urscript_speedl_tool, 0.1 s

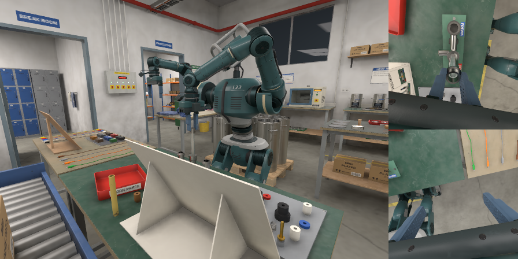R -251 32 1217, 0 100 0, -72 0 70, 110. L -12 166 837, 0 100 0, 83 0 56, 25. Base. Camera 395, 0 20 98, 100 2 0

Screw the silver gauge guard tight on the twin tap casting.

speedl(in_tool([0.000, 0.000, 0.000, 0.00, 0.00, 0.00]), a=5) # right
rq_move(0) # right
speedl(in_tool([-0.001, -0.005, 0.005, 0.00, 0.00, 0.15]), a=5) # left
rq_move(223) # left
set_base([0.000, 0.000, 0.00])
